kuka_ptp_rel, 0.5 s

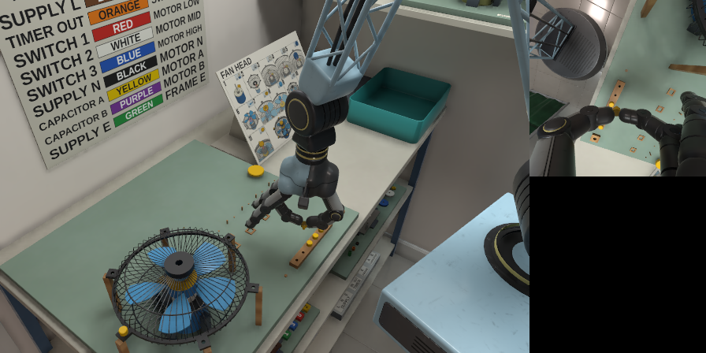R joints -34 22 -17 142 21 19 -40, 437 126 135, 0 1 -100, 79 62 0, 6, tips 0 -17 158, 30 108 170, 0 12 160, -30 110 169. Torso joints 596. Base. Camera 0 584 763, 61 -49 -63, -61 -79 2

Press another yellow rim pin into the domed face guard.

PTP_REL {A1 -9.86, A2 -8.10, A3 4.29, A4 -3.06, A5 -17.14, A6 10.86, A7 -12.86}
GRIP(0.0)
SET_thumb({thumb_x 0.0, thumb_y 3.0, thumb_z -0.9})
SET_index({index_x 0.0, index_y -4.6, index_z 2.6})
SET_middle({middle_x 0.0, middle_y -4.0, middle_z -2.0})
SET_ring({ring_x 0.0, ring_y -2.3, ring_z 2.6})
SET_torso({t1 -1.9})
